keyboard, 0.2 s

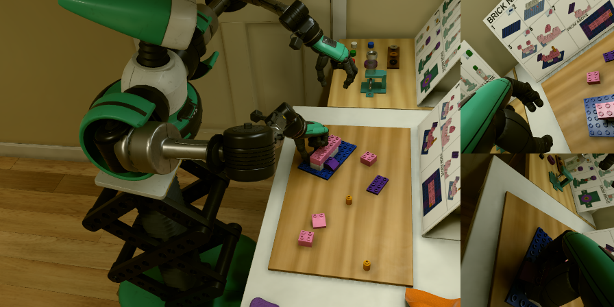R 101 949 1090, 13 99 -8, 63 -2 78, 15, tips 14 26 124, 15 67 124, 7 45 63, -10 43 56, -22 42 51. L 184 802 1212, 1 100 -1, -97 1 24, 45, tips 15 -17 124, 24 -76 125, 7 -77 125, -10 -40 66, -21 -40 59. Base. Camera 1743, -9 64 76, 99 14 0

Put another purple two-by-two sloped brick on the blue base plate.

R> r7 x2 thumb -2 -18 5 index -3 16 5 L> x1
